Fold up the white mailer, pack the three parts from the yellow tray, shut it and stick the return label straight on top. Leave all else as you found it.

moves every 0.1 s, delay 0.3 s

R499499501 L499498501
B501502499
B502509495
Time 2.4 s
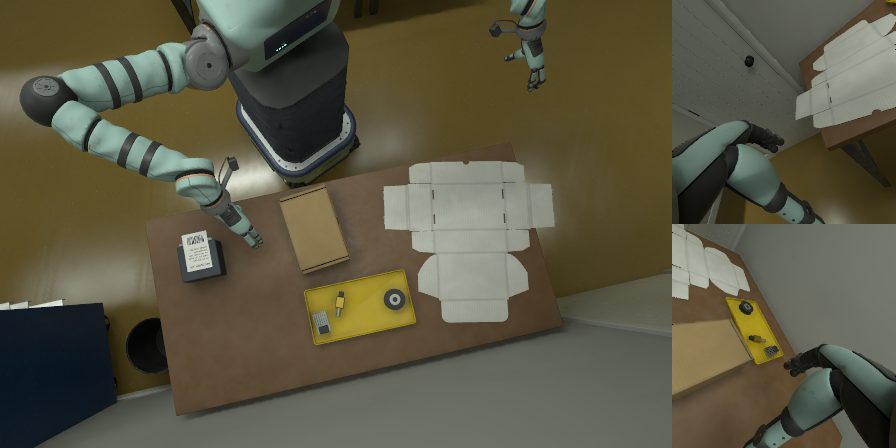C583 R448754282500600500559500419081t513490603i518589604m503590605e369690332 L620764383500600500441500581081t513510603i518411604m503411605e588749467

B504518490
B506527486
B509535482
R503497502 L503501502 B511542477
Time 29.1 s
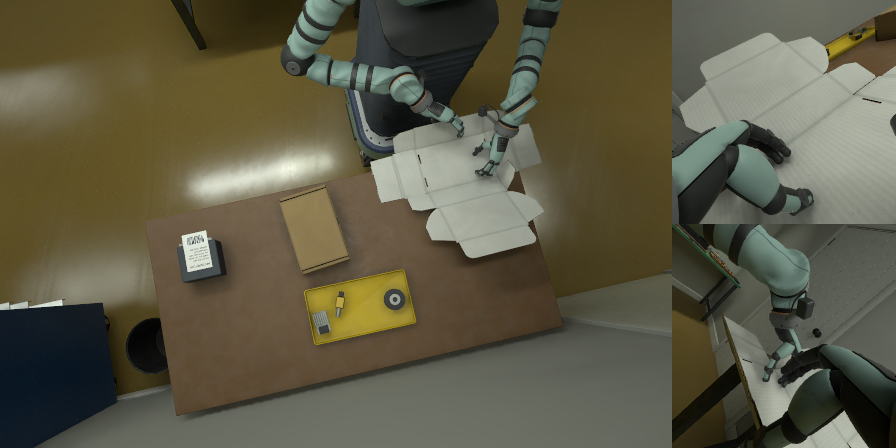C583 R583800358535591477576458450074t513493604i518580605m503580605e476770396 L606811337465593490489507599043t515488604i518432606m504432605e645780433

R509500485510508513500t499507502
R508502489511508513500t499510503 Lt494503500
R507505492512508512500t500510503 Lt493503500
R507507495513508511500t500511503
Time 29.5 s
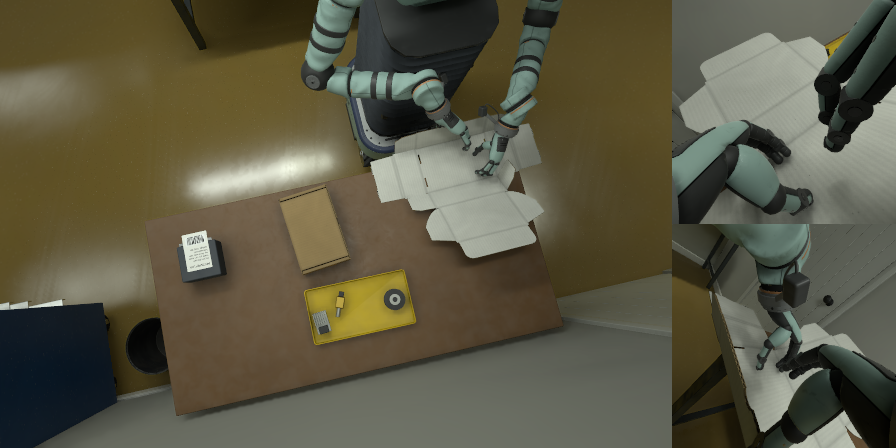C583 R586799351514598488573482435081t512485602i518586605m503585605e489773387 L606811337465593490489507599043t514488604i518432606m503432605e645780433

R506510496513508511500t501512503
R505511496512507511500t502513503
R504512497511506510500e523497492 L500509501t492503500m499501501
R503514498508505508500t503510502e513496490
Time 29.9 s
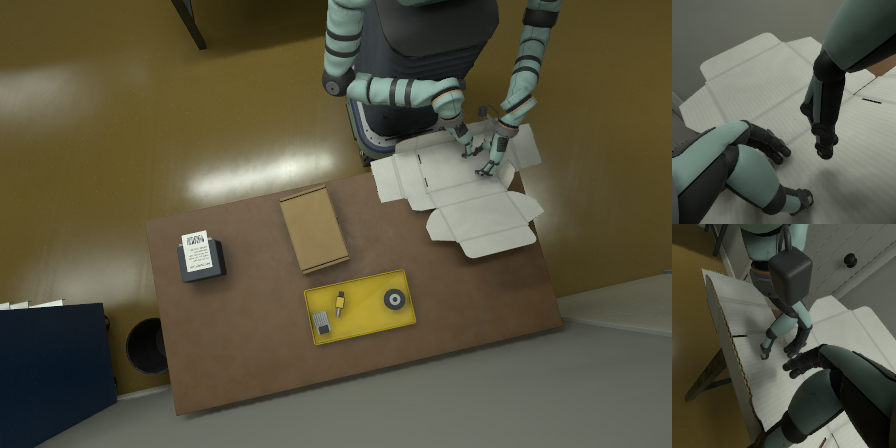C583 R587802350496600506566508425081t511487602i518586605m503586605e503774384 L606811337465593490489507599043t514488604i518432606m503432605e645780433

R501515500504503504500t502507501 Lt492504500
R500513502t501504500
R500509501 Lt492504500
R499507501
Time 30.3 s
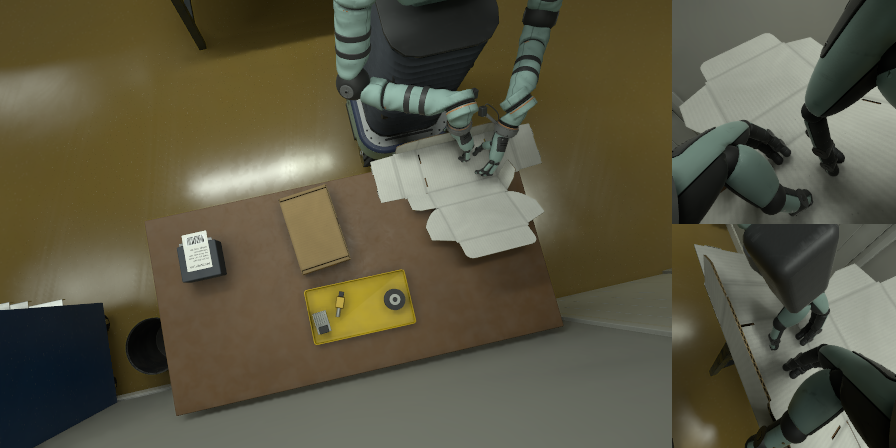C583 R588807350484596521558527423079t513494604i518586605m503586605e513774381 L606810337464593489489507599043t514488604i518432606m503432605e645780433

Lt491504500m500501500
Rt497501501
Rm502501502
Lt491505499
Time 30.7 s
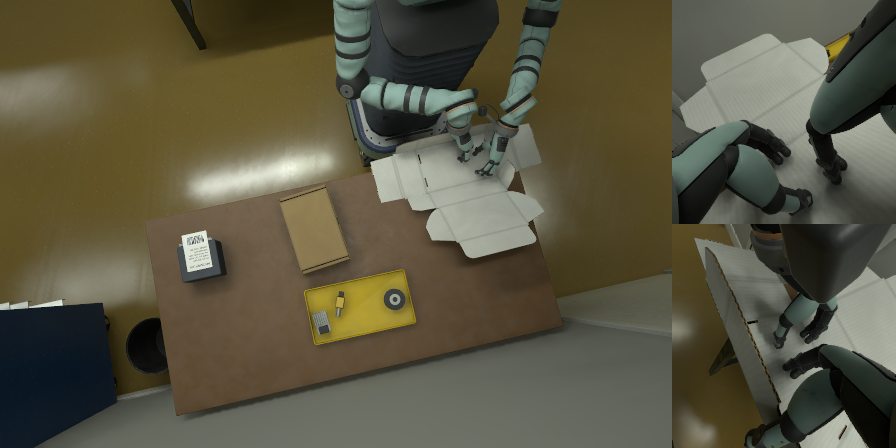C583 R588808350484597520557525422077t515497604i518586605m502586604e513774381 L606810337464593489489507599043t514488605i518432606m503432606e645780433

Rt497502500
Rt496503500 Lt490506499
R499504499m502501501
R499499499t496502500
R500496497m502501501
R501497493 Lt489506499m501501500
R501500493m499499500
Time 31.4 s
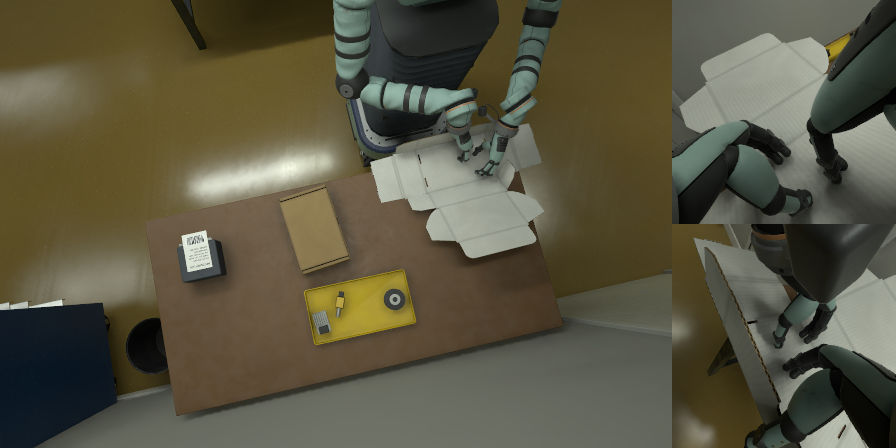C583 R588808350484597519557525422077t514496604i518586605m503586605e512774381 L606810337464593489489507599043t514488604i518432606m503432605e644780433

R500506495m499499499
R500508497
R499507499t497501500
R498506499m499502500 Lt489506500
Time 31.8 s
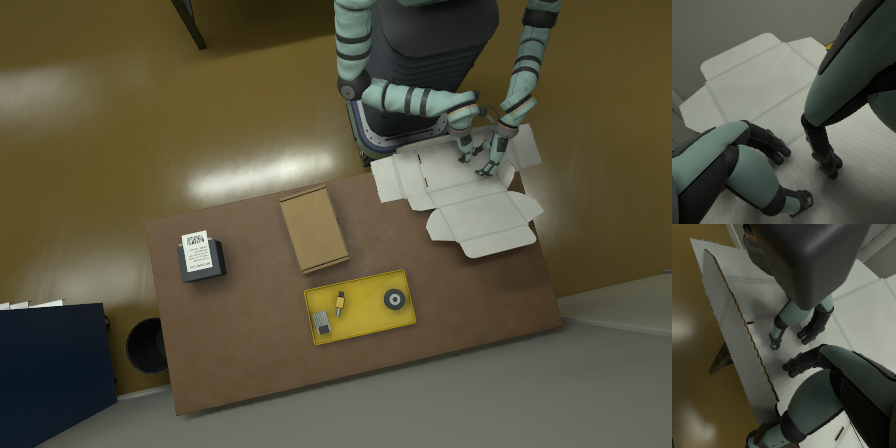C583 R589808349484596521557527422077t513497604i518586605m505587606e513774380 L606811336464593489489507599044t514489604i518432606m504433605e644781433

Rm499502501 Lm499500501
Lt488507500
Lm499500500
Rt499501500m498502501
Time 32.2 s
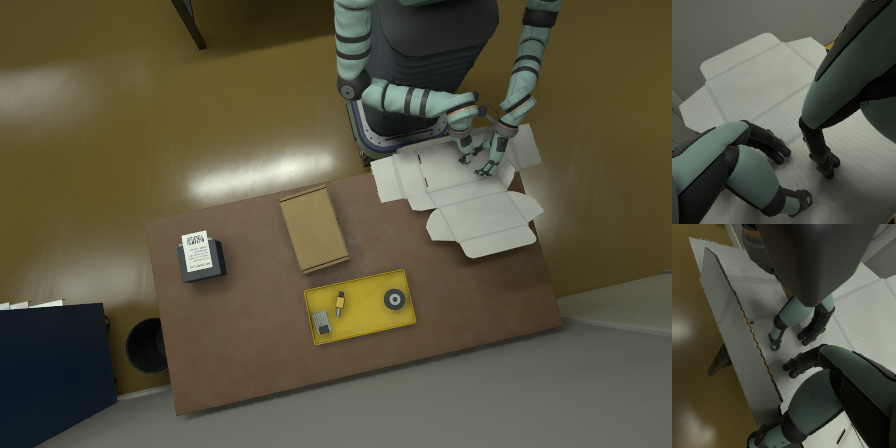C583 R589808348484597520557526422077t512496604i518586605m504585604e513773380 L606810337464593490489507599043t513488604i518432606m504433605e644780433

Rm498503501 Lt488508499m499499500
L502505501498501501500t488513498i500496500m500495500
L503499502495501502500t488514498
Rt499501500 L505491502493501503500t488515498
Rm498504501 L507486503491501505500t492511498
Rm498505501 L513480508490501507500t503501500
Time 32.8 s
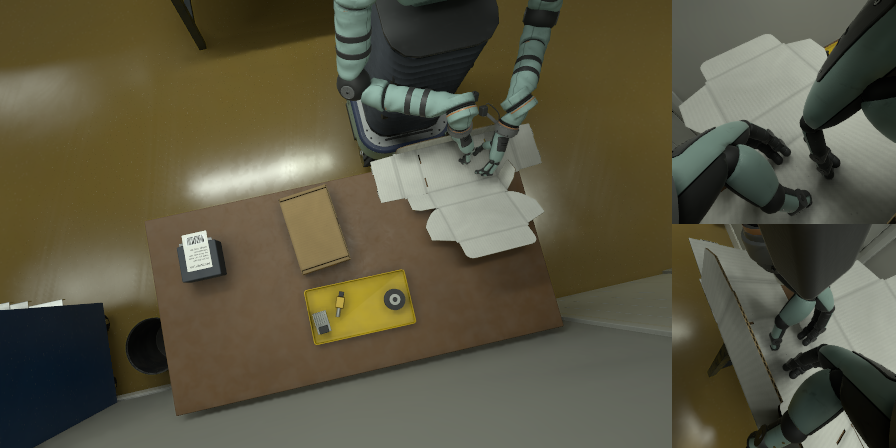C583 R589808348485597520558525422076t513496604i518586605m504585605e513774380 L606810337463592489489508599046t511490605i518431606m503431606e645780433

L523477516488502508500t509494501
Rm499506501 L532476522487502509500t510492501
Rt499501500 L538476527487502509500
Rm499507501 L536480530487502509500
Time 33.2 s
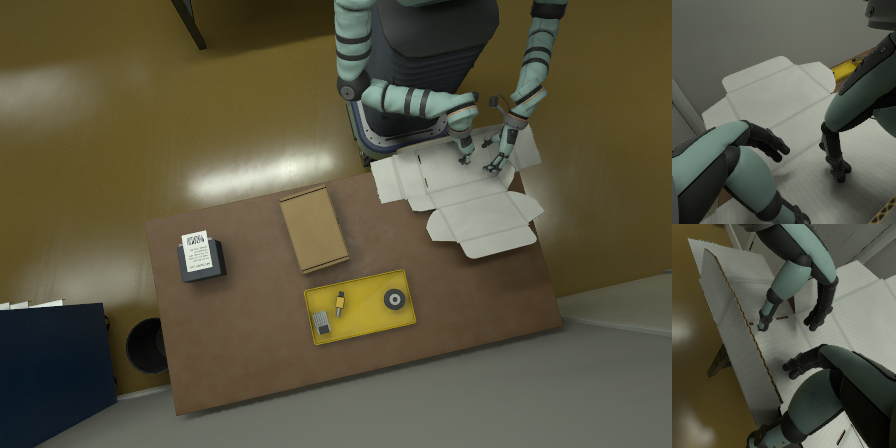C583 R589808348485597520558525422076t513497604i518586605m503584605e513774380 L611803339455587477489520597060t504501603i518429606m503428605e650780439

L530486529487502509500t502498500
L521494526489502508500
Rm499508500 L513503524491501507500
Rt500501500 L507510523493501506500
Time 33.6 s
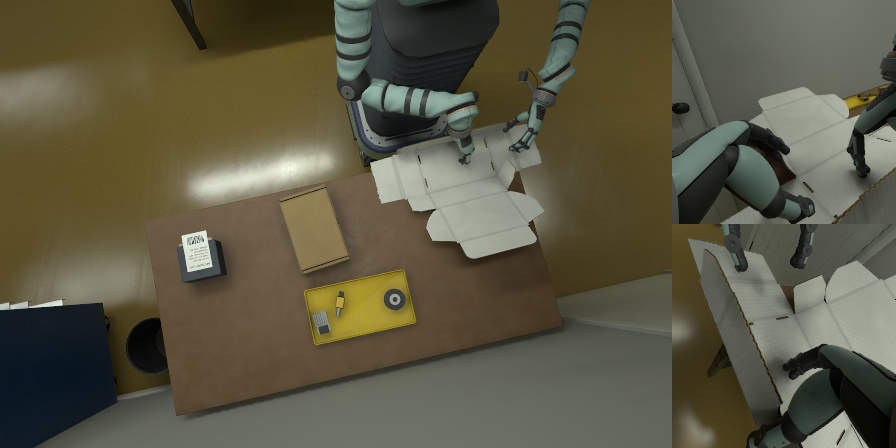C583 R589808348485597520558525422076t513497604i518586605m503584606e513774380 L626794351444574463488538592053t512494604i518429606m503428605e669771456

L505513521494501505500
Rm499508499 L501510515494501504500
Rt499500500m499509499 L496506506495502503500
L489502497496502501500
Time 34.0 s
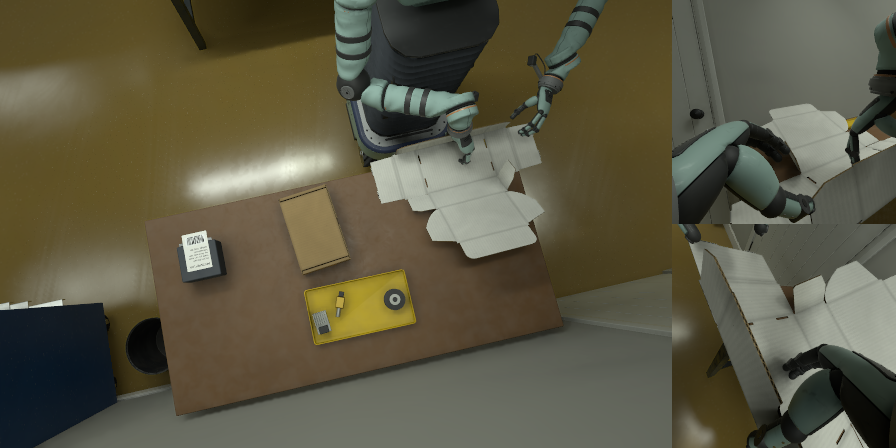C583 R589808348485597519558525422076t513497604i518586605m503585606e513774380 L631796361437563455486548587052t513493604i518429606m503428605e683757463

L482499490497502499500
L483498483498504498500
L492499477497507498500
L497499474497509498500
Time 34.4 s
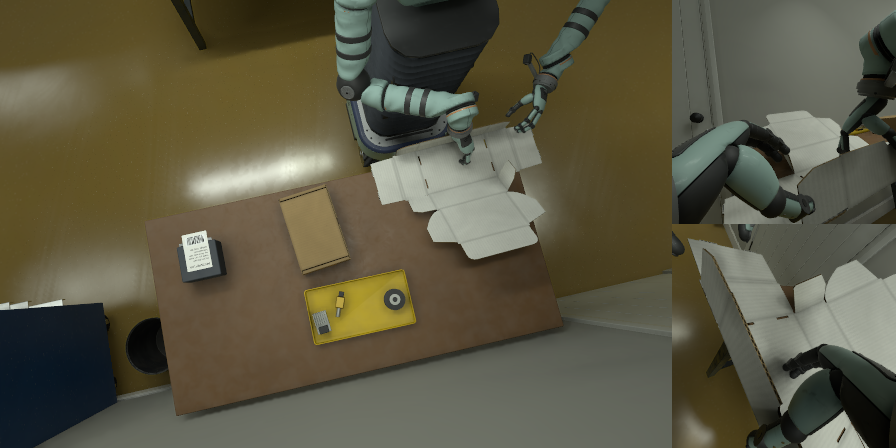C583 R589808348485597519557525422077t513497604i518586605m503586605e513774380 L628798363434557452486554583052t513493604i518429606m503428605e686755461

L497499474497510498500
Rm500506500 L491498476497510498500
L485498478498511498500
L478499483500510498500t499499501
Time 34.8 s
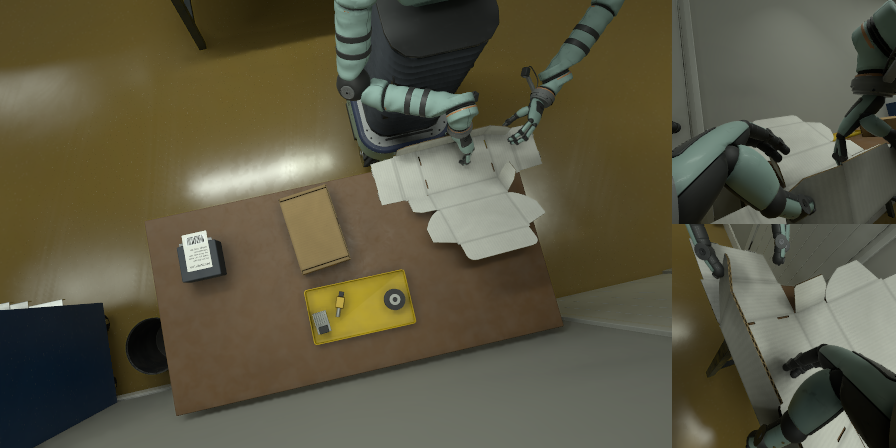C583 R589808348485597519557525422077t513497604i518586605m503587605e513774380 L625798353430557456497558581053t513494604i518429606m503428605e688755448

Rm501505500 L473500488503507498500
L472499493506505499500
L473499496506503500500
Rm501505501 L474500502506502499500
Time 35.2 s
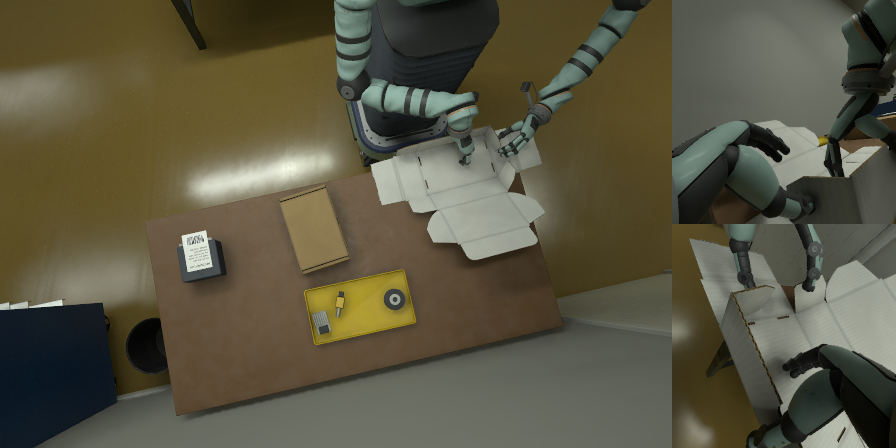C583 R589808348485597519557525422077t513497604i518586605m503587605e513774380 L617798345426558466511560579052t513493605i518429606m503428605e689752430

L474500509506501499500t501499500
L481499510504500500500
L491499505502499500500t501500499
Rm501504501 L502499498500499500500t502500499
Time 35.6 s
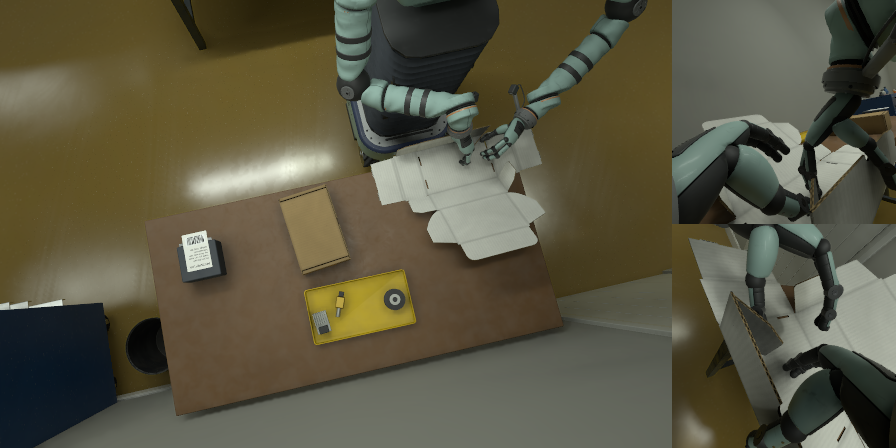C583 R589808348485597519557525422077t514497604i518586605m503587605e513774380 L605798345425562475515552584052t511493605i518429606m503428605e686754425

L512498491497498500500
L520498488495497501500t502502500
L523498491494497501500
Rm501503500 L527498496493496501500
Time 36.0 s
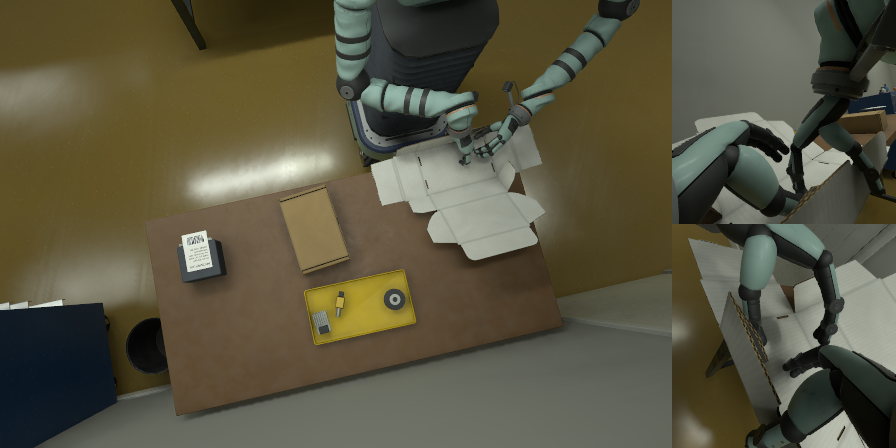C583 R589808348485597519557524422078t514497604i518586605m503588605e513774380 L604798346426562475514551585051t512492604i518428606m503428605e684757427

Rt498501500 L532498501492494503500t500501500
L535499506494493507500t499506500i500494500m500494500
Rt497501500m501503501 L536500510498492511500t499511500i500488500m500489500
L535501511501491513500t499514500i500488500m500485500
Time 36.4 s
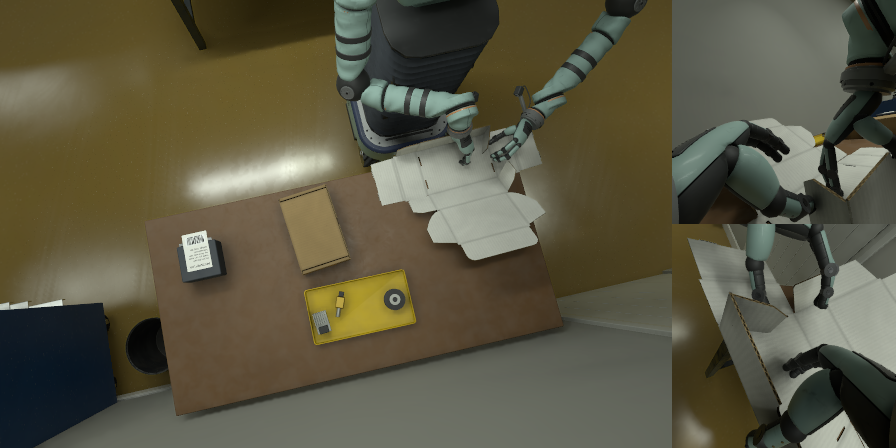C583 R589808348485597519557524422077t514497604i518586605m503587605e513774380 L615797343426558465508559580053t514494604i518428606m503428605e687754427

Rm501502501 L532501511501492512500i500491499
L522500508501495508500i500495499
Rm501502501 L508499504
hold
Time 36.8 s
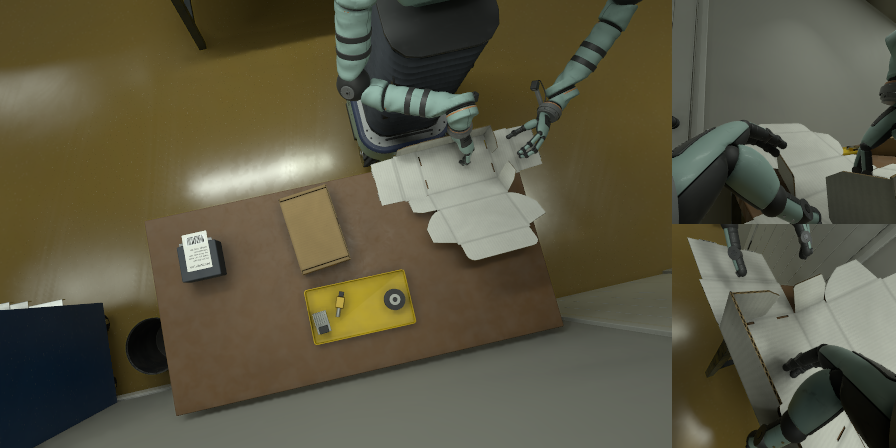C583 R589808348485597519557524422077t513497604i518586605m503587605e513774380 L631797347423544455488560579076t512505604i518416606m503416606e689753436

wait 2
Rm501501501
L499499499
hold
L499499499
Rm501501502
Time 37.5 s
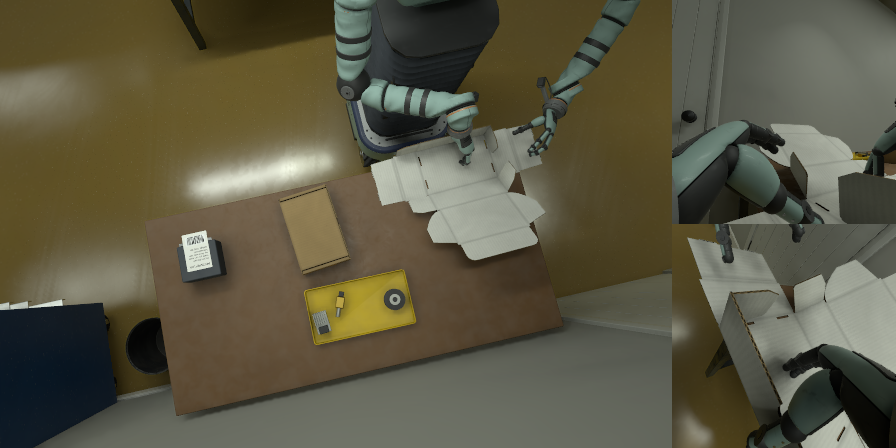C583 R589808348485597519557524422077t513497604i518586605m503587605e513774380 L635797348422541453483559579081t512508604i518413605m503412605e690752438

Rt499500500
hold
hold
Rt499501500
hold
Rm502501501
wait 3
Rm501500501
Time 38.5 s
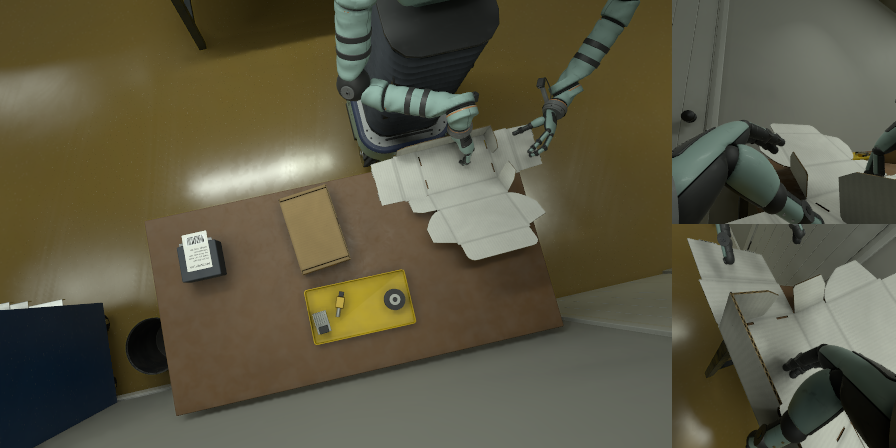C583 R589808348485597519557524422077t513497604i518586605m503587605e513774380 L635797348422541453483559579081t512508604i518413605m503412605e690752438

hold
hold
hold
Rm501500501
hold
hold
hold
Rm501500501
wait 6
Rm501499501
hold
hold
hold
hold
Rt498501500
L506500505500498503500
L523503516501495508500
R498507502 L536507525501492512500
L537510526501491515500e500499517
R498508501 L530513522501491515500e496504512
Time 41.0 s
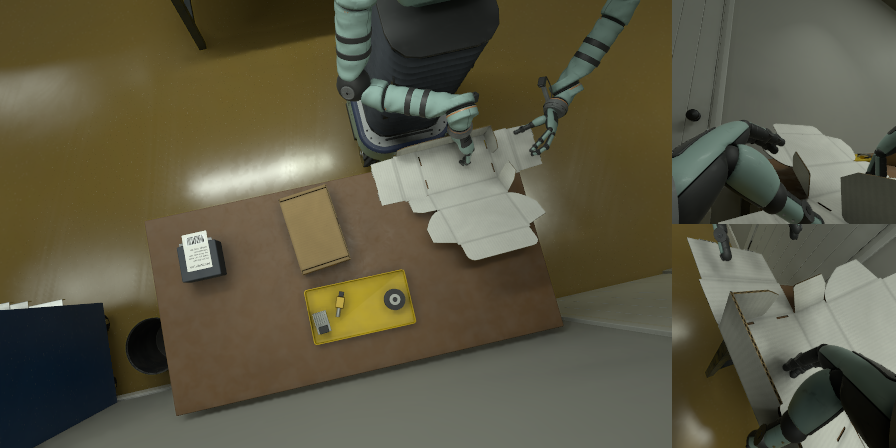C583 R589808348485597519557525422077t513497604i518586605m503587605e513774380 L640798351421537450477558578081t512508604i518413605m503412605e691751441

R498508501t499500500m502498502 L521517517501491513500
L513521513502493511500
L507521509501495508500
L503519503501496506500
